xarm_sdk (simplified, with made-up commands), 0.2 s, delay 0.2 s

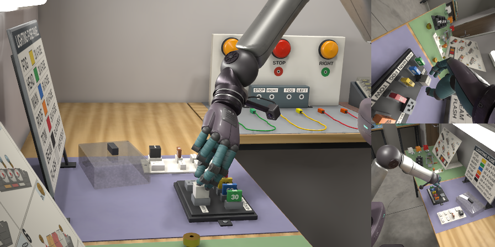R 502 409 917, 48 16 -86, -32 95 0, 36, tips 15 21 124, 24 72 125, 7 72 125, -10 40 62, -21 39 58. Camera 407 1306 1231, 14 -96 -23, -99 -15 3
arm.set_servo_cartesian([502.1, 409.1, 916.8, 179.8, 30.2, -161.3])
arm.set_gripper_position(319)
arm.move_thumb(15.0, 21.1, 124.0)
arm.move_index(24.1, 72.1, 125.2)
arm.move_middle(6.5, 72.2, 125.3)
arm.move_ring(-9.8, 40.3, 61.9)
arm.move_little(-21.2, 39.3, 57.6)

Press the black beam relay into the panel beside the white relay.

arm.set_servo_cartesian([501.7, 409.3, 922.9, 179.8, 30.2, -161.3])
arm.move_thumb(15.4, 20.6, 124.0)
arm.move_index(24.1, 72.0, 125.2)
arm.move_middle(6.6, 72.1, 125.3)
arm.move_ring(-9.8, 40.2, 66.0)
arm.move_little(-20.8, 38.9, 59.1)
